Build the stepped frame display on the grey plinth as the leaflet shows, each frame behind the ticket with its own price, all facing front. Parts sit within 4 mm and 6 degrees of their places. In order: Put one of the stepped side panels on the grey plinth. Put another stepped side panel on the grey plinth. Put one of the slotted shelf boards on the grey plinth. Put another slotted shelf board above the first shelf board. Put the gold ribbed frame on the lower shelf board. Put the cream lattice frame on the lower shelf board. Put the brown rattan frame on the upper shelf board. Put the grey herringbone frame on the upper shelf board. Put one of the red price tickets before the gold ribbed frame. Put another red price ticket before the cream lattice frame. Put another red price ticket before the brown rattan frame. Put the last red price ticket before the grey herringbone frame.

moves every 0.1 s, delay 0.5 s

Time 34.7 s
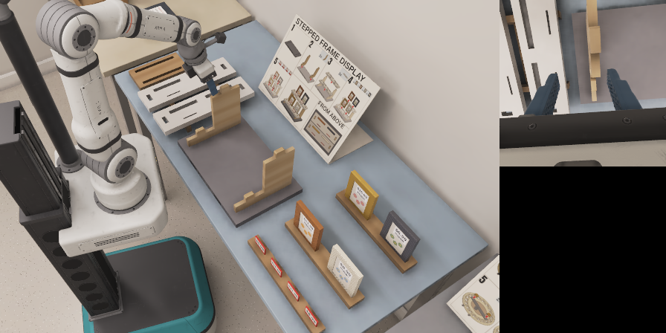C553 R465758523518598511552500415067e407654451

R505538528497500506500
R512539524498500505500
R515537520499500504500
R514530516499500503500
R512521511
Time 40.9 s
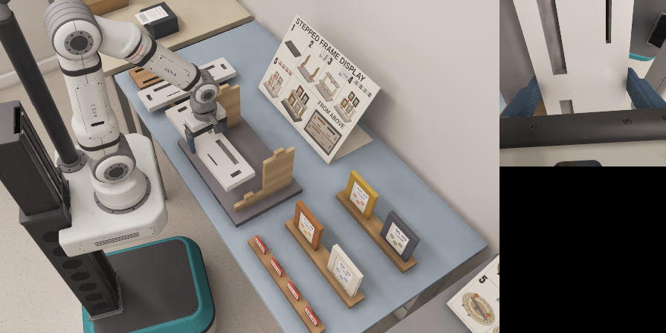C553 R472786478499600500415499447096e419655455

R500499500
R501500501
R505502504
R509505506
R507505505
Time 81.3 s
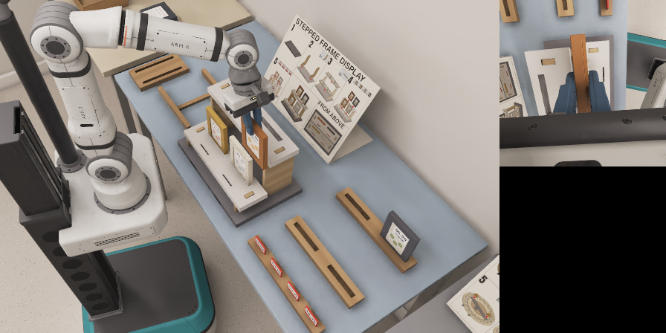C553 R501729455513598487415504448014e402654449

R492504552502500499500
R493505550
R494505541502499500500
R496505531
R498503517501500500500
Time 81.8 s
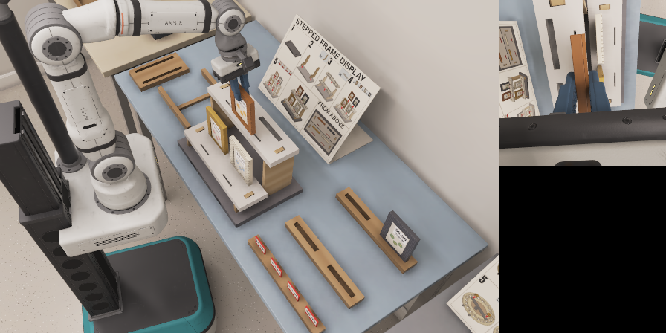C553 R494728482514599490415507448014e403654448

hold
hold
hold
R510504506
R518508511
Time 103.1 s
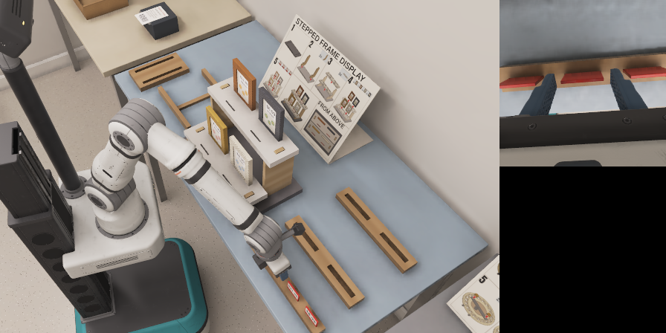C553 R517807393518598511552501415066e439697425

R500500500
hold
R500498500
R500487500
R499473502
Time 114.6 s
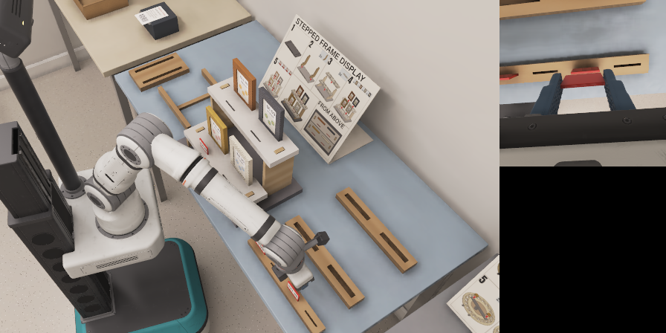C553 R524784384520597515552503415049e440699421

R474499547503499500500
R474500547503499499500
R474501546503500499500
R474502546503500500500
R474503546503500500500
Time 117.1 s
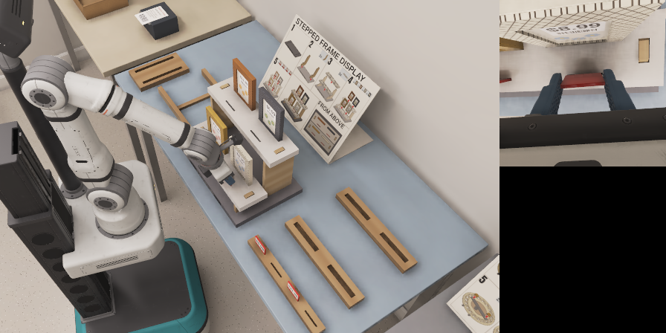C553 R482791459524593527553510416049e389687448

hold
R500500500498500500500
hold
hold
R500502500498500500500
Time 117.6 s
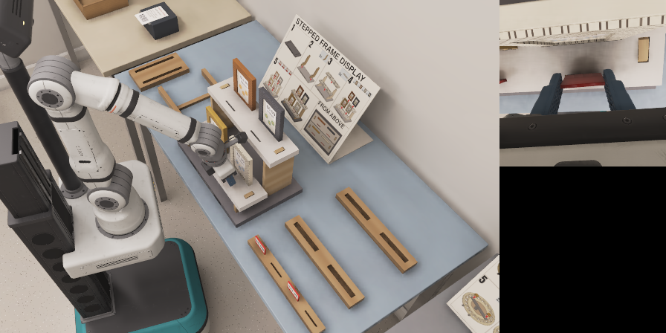C553 R483792459518597517552505415049e392686447

R500505501497500500500
R500506501497500500500
R500504500498500500517
hold
hold
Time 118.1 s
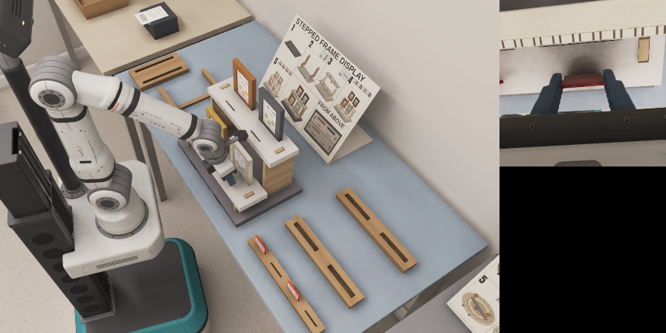C553 R483792459518597514552503415049e393686447

hold
hold
hold
R500498500
R498491499
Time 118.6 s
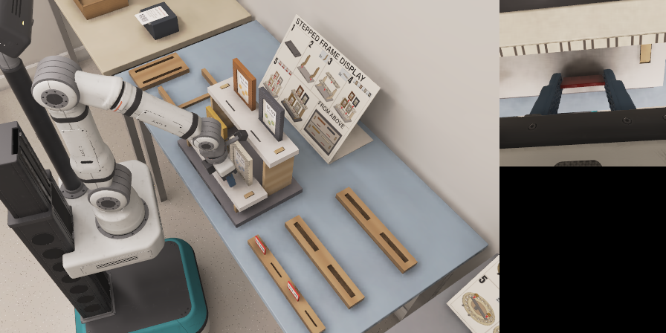C553 R483794460518598511552500415063e394686447

R497482497
R501478490500500500503
R506480483
R512486475
R515493468
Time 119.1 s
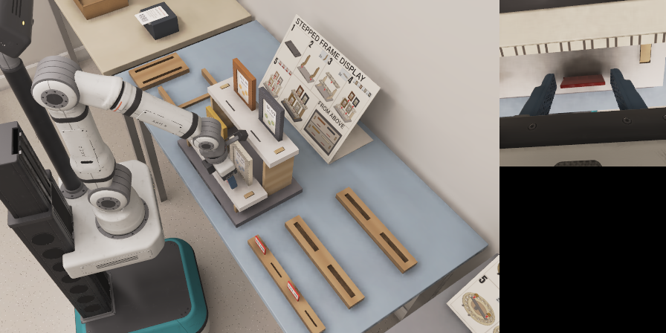C553 R482792459518598511552500415066e392686447

R520499462
R523502457
R524505455
R524506455
R524507455
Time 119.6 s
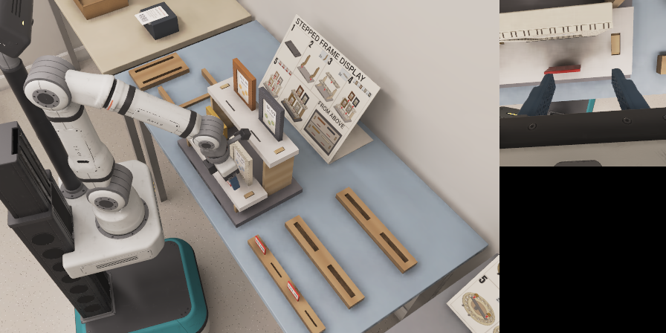C553 R486784449518598511552500415069e392686448

R524507456
R524507456
R524507456
R524508455
R524508455
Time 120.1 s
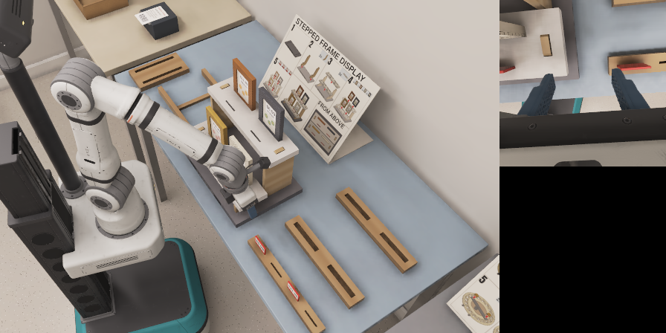C553 R500787422518598512552501415069e410687444

R524508456
R524507456
R523507456
R522507457
R518506465
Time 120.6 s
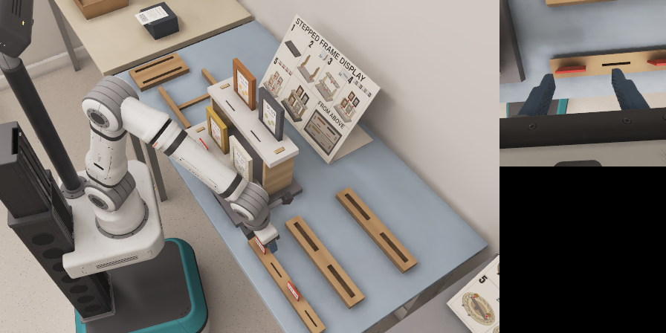C553 R513791398518598512552501415069e428692433

R512504475
R506502488
R502501496
hold
hold
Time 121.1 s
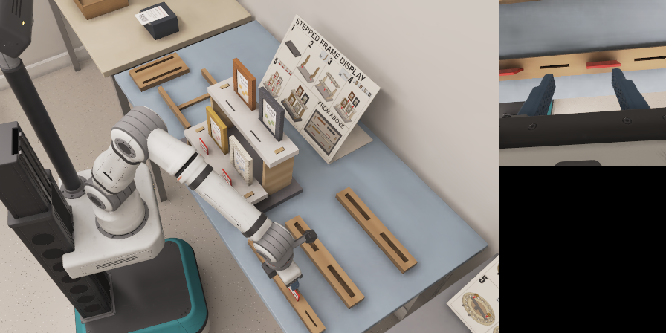C553 R525795377518598512552501415069e442701419

R502509501
R503518502500500499497
R504522503
R504519503
R503516502
R502514502
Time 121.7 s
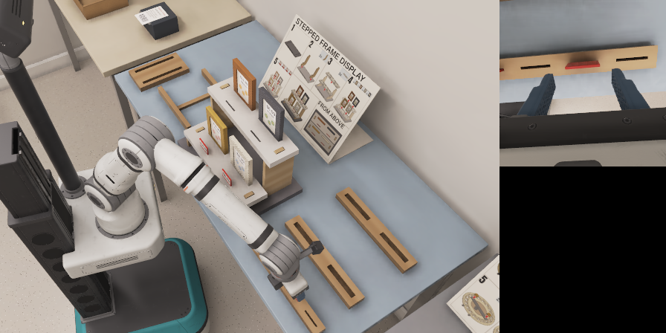C553 R526796375518598511552500415069e444702417

R501508501
hold
R500499500500500500497
R500499500500500500469
hold
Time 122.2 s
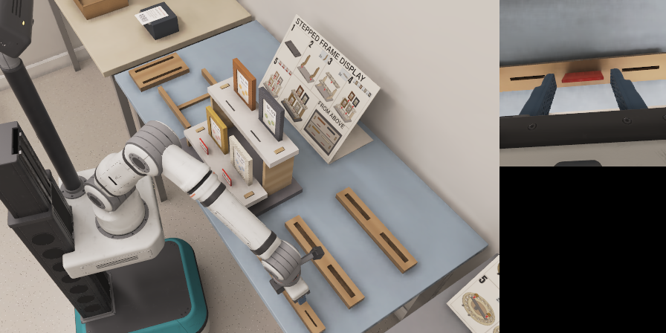C553 R528806376519598511552500415066e448705415

R500500500
hold
R500498500
R500487501
R499473503
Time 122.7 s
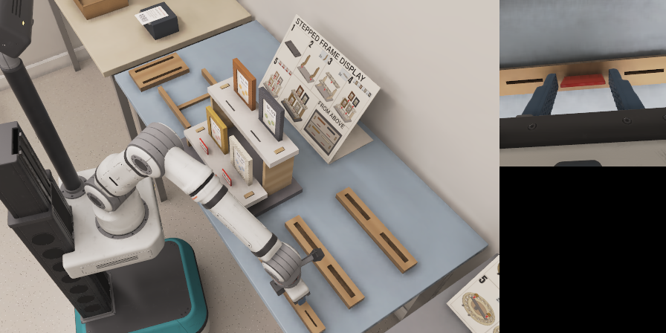C553 R528807376519598511552500415053e448705415

R496463512
R492459523
R488461532501500500500
R485465537
R485469541502499500500
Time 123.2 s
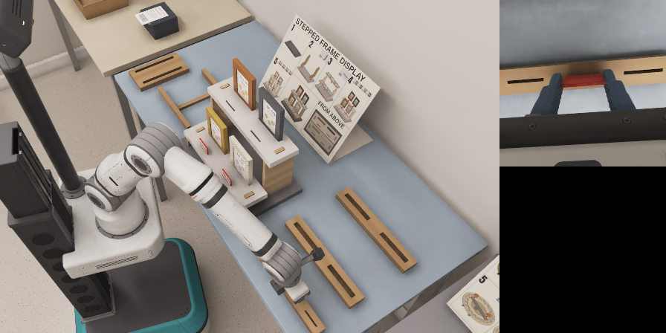C553 R528803376519598511552499415049e446704417

R484471543
R484473544
R484475545501500500500
R483476546502500500500
R483477546
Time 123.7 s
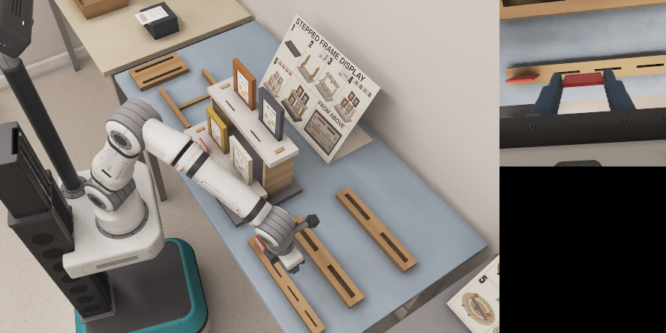C553 R522783391519597512552500415049e433694429

R484478547502500499500
R484479547
R483479547503500500500
R484479548503500500500
R484480548503499499500
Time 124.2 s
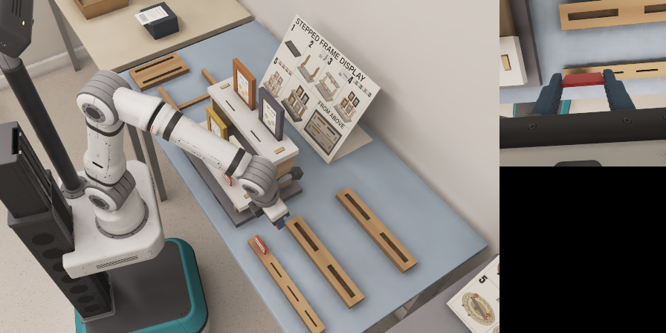C553 R512768418520597514553501415049e416688442

R484482549503499499500
R484484550504500499500
R485486551504500499500
R485489551504499499500
R485492552504499499500
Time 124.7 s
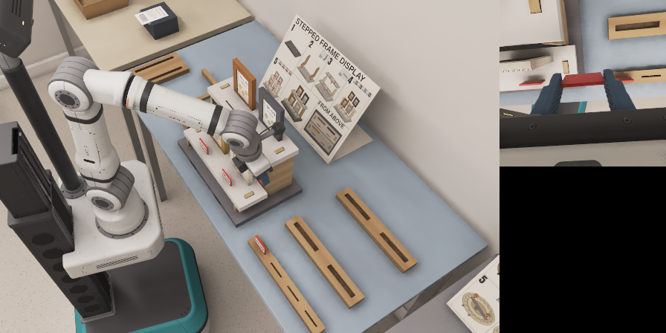C553 R504757442521596516552503415049e399686447

R486496553504500499500
R485498553504500499500
R485502552
R485504550502500500500
R488505541502500500500
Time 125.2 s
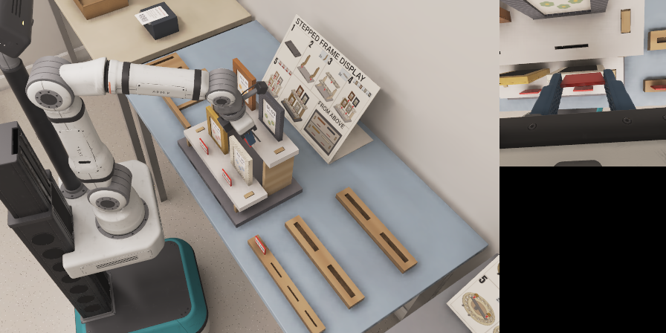C553 R496750469523595522553506416049e389687446

R491505530
R495503516
R499501506
hold
hold
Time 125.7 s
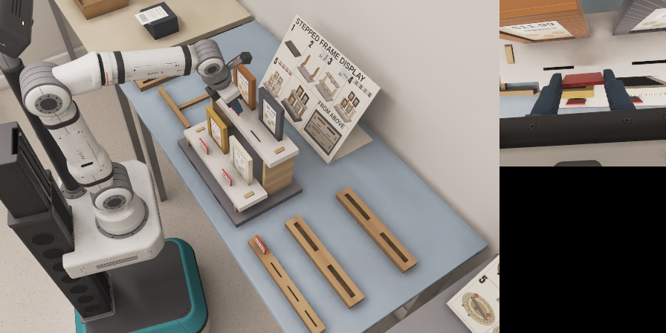C553 R487750497524594525553509416049e389687442

R500506500
R500511499
R500510499
R500506500
R499503499
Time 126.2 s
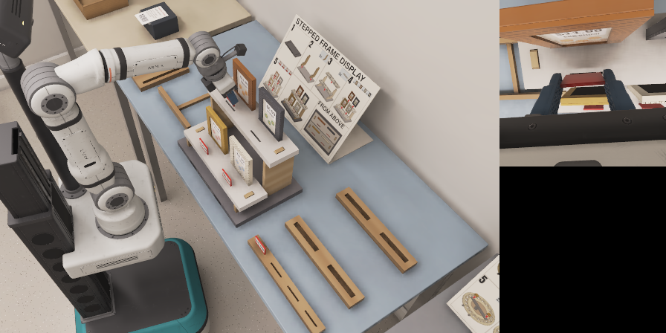C553 R485751503524593526553510416049e390687442

R498502499
R499502498498500504500
R502502499495500506500
R503504500492500505500
R501504502491500502500
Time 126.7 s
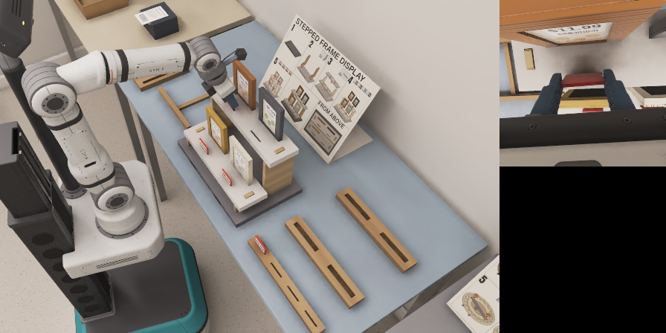C553 R485755502525593526553510416049e390687442

R500502502494500501500
hold
R500500500
hold
hold
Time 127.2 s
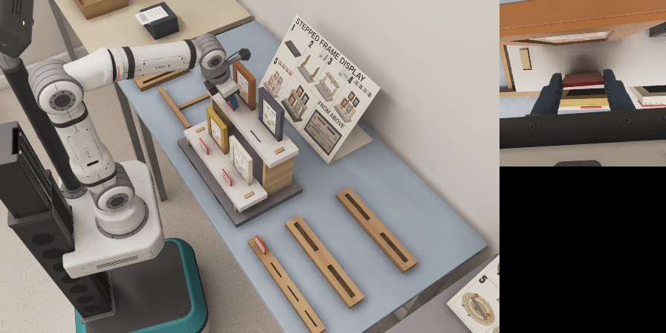C553 R486756502519597518553506415049e395686445

R500503500498500500500
R500505501497500499500
R500505502498500500500
R500503501499500500517
hold
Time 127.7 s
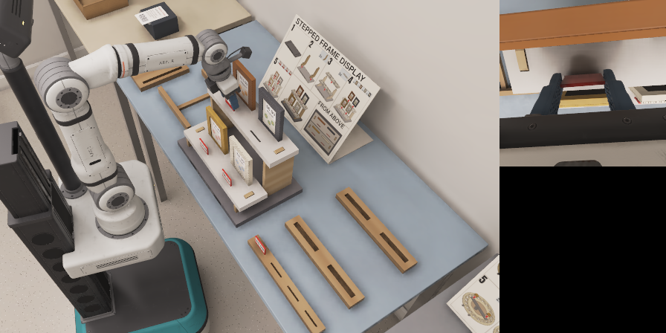C553 R486757503518597515553503415049e396686446

hold
hold
R500499499
R498490498
R496480494
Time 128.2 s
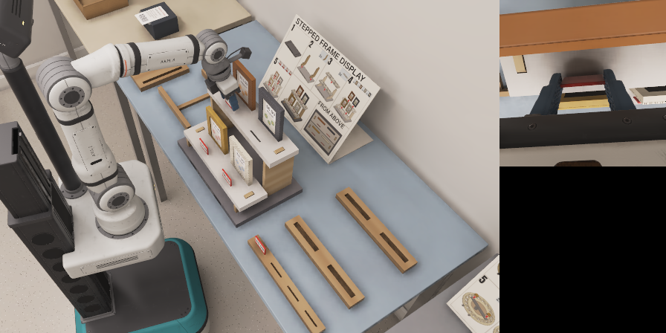C553 R486759503518598512553500415063e397686446

R496480483
R497487471500500500503
R498498459
R499506451
R501512449
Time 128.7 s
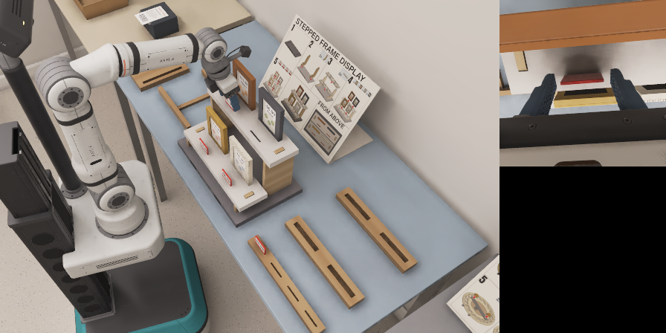C553 R485755502518598512553500415066e395686445

R503515449
R505518450
R508521450
R510523451
R511524452
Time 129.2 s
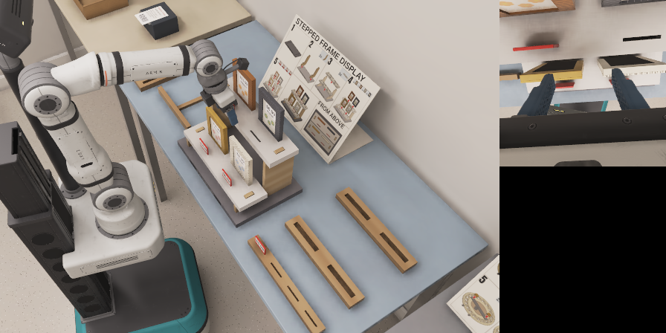C553 R484755477518598512553501415069e385687443

R512525453
R514527454
R515528455
R516528456
R516529457
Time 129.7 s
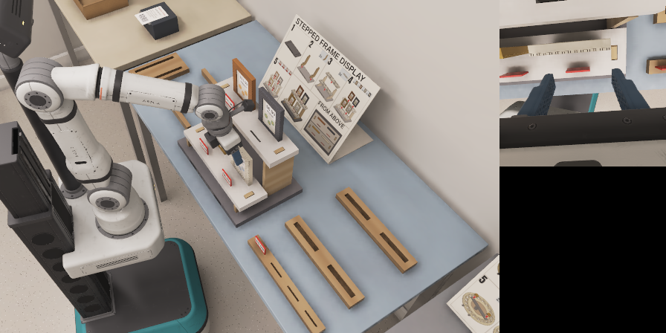C553 R488766453518598513553501415069e387687448

R517529457
R518529457
R518529459
R515525467
R511518476
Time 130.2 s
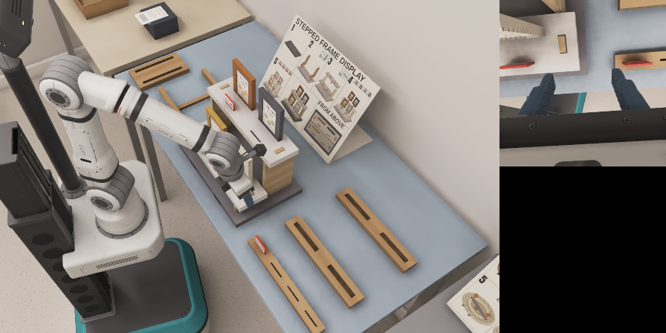C553 R496780429518598512553501415069e403686446

R506509487
R502503496499500500500
hold
hold
R502509501
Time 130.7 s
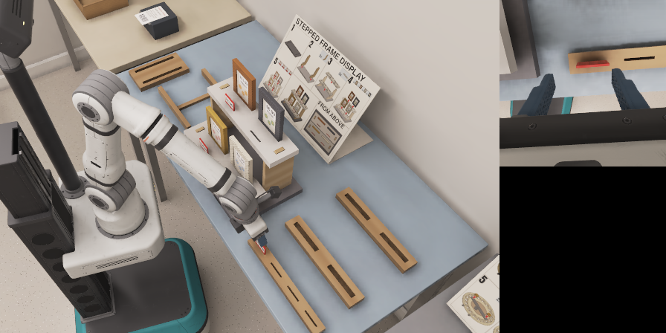C553 R504794409518598512553501415069e421689437

R504518502499500500497
R505522502
R504520502
R503517502
R502514502
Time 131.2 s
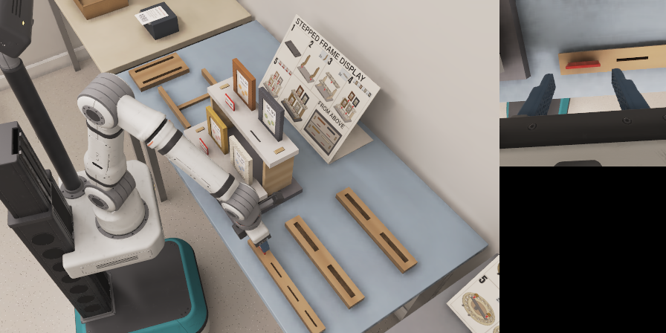C553 R505797409518598511553500415069e422690436

R501508501
hold
R500499500500500500497
R500499500500500500469
hold
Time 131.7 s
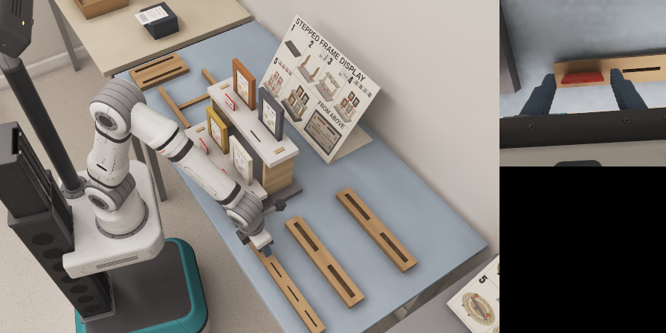C553 R507807410518598511553500415066e429692434

hold
hold
hold
hold
R500498500
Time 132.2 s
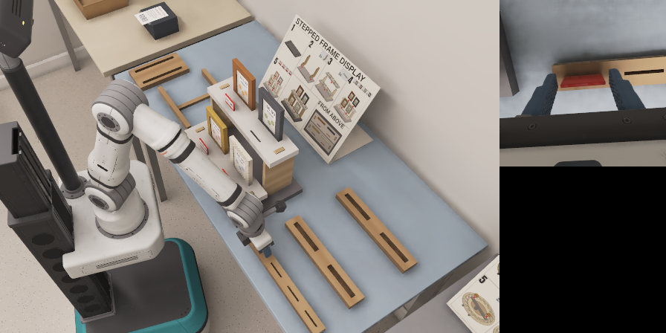C553 R507807410518598511553500415054e429692434

R500487501
R500473502
R498461509501500500500
R496455516502500500500
R495453522502500499500
R493455527502500499500
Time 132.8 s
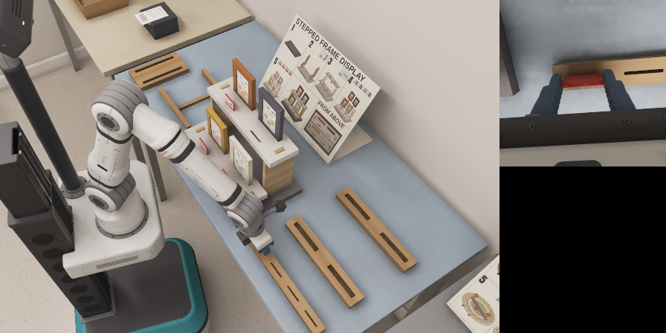C553 R507805410518598511553500415049e428691435

R493457530502500499500
R494458532503500500500
R495460534504500500500
R496462536504500499500
R496465539504499498500
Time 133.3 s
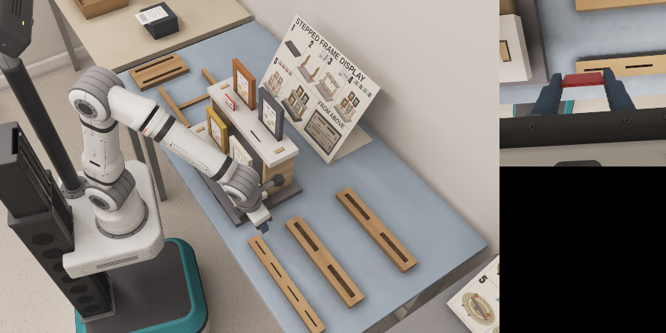C553 R505781420519597513552501415049e413687442

R497467542505499498500
R499471545505500499500
R501477548505500499500
R503486550505500499500
R505495549504500499500
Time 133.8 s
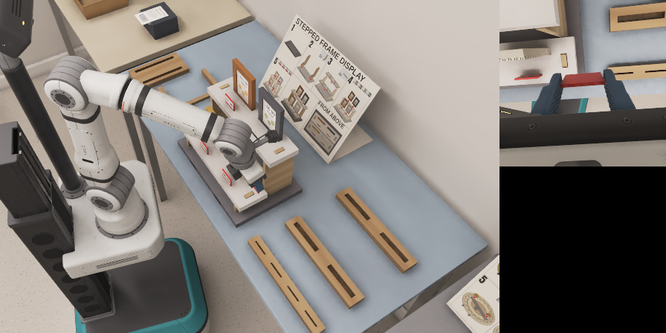C553 R502758441522596519553505415049e400686447

R506503541
R505507529502499499500
R503505515
hold
hold
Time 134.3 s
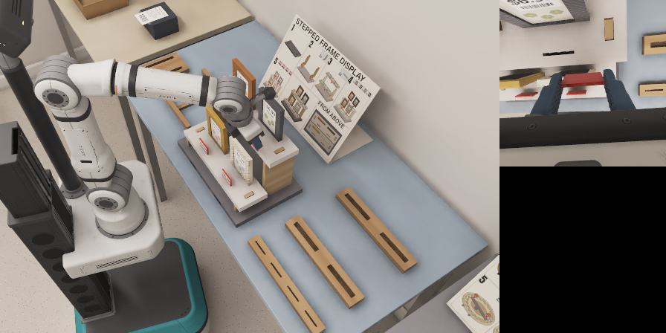C553 R502749465523594525553509416049e396686447

hold
R500506500
R499512499
R500510499
R500505500
R499503500
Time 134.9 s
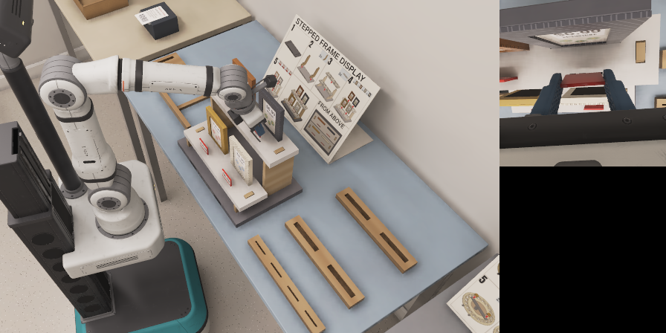C553 R504751473524593527553510416049e397686447

R498502499499500501500
R499503498497500504500
R502503499495500506500
R502504500492500505500
R501504501491500503500
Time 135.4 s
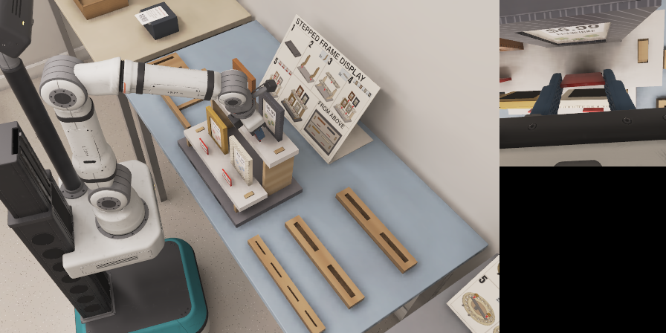C553 R504755472524593527553510416049e397686447

R500502501494500501500
hold
R500499500
hold
R500500500
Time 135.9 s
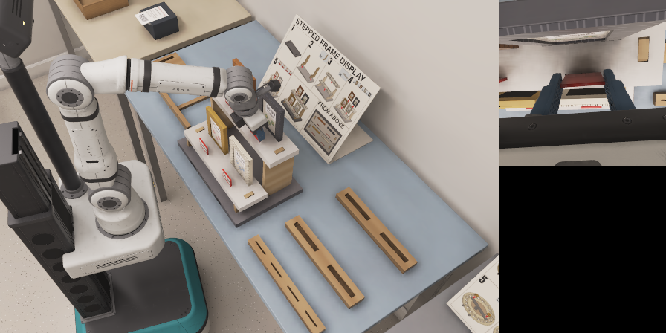C553 R504757472518597518553506415049e402686448

R500503500498500500500
R500505501496500499500
R500505501
R500503501499500500517
R500502500
hold
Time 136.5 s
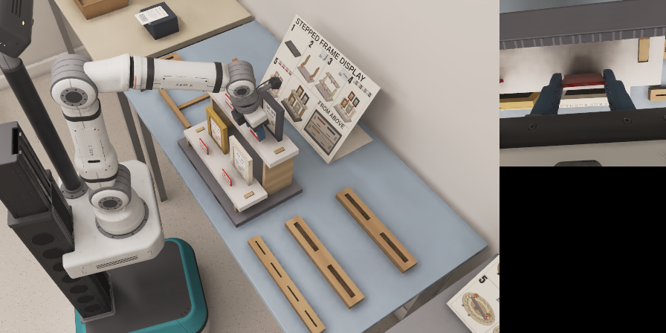C553 R504757473517598514553502415049e403686448

hold
hold
hold
R499498500
R497487499
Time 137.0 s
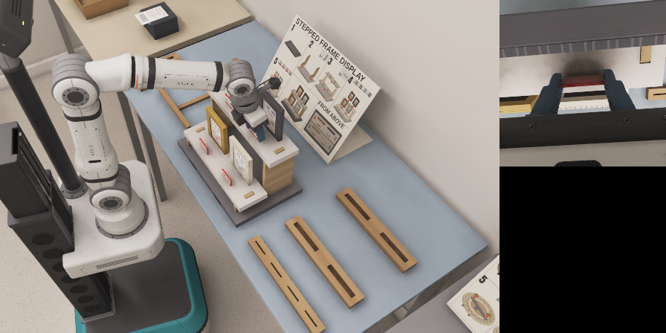C553 R504759473518598511553500415054e403686448

R494474496
R488465492
R481463488
R478463486
R477464486
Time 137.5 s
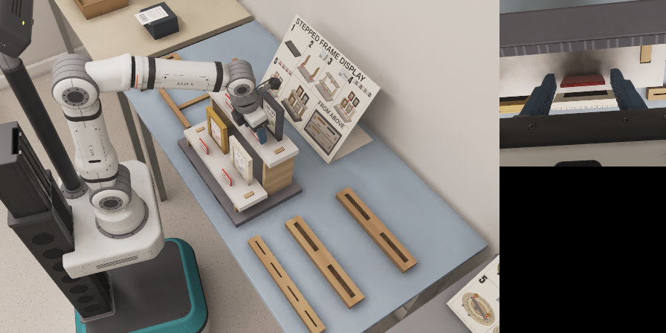C553 R504757473518598511553500415066e402686448

R480471488
R484478491
R491488495
hold
hold
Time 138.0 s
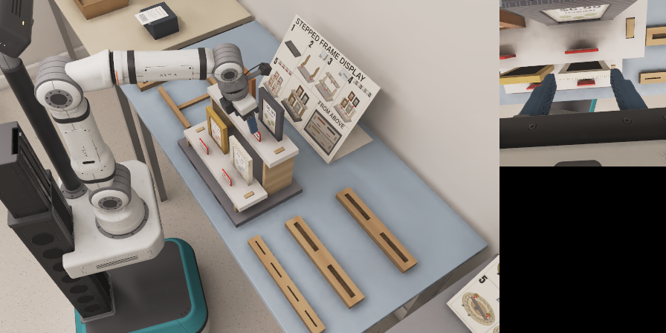C553 R495739467518598511553500415066e391686446

hold
hold
hold
hold
hold
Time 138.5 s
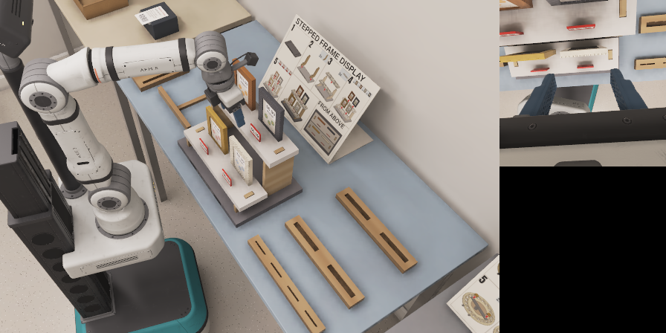C553 R490731464518598511553500415066e387687446

hold
hold
hold
hold
hold
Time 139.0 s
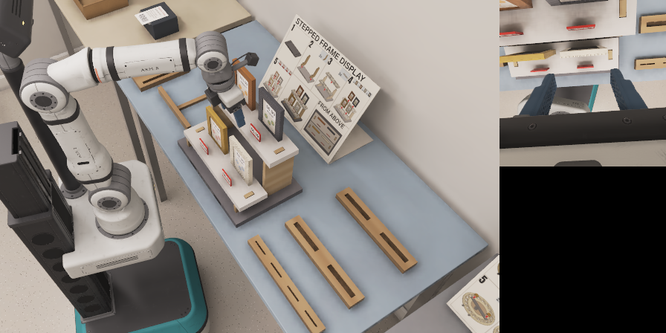C553 R490732464518598511553500415066e387687446

hold
hold
hold
hold
hold
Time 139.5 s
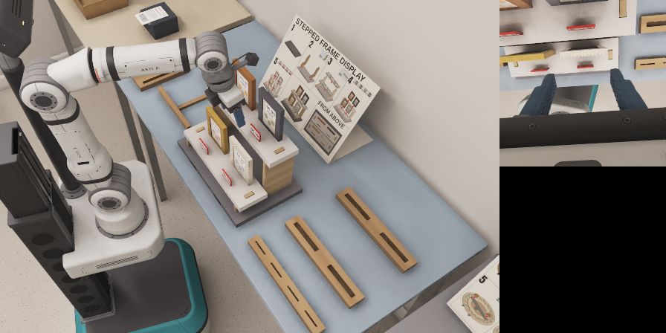C553 R490732464518598511553500415066e387687446

done
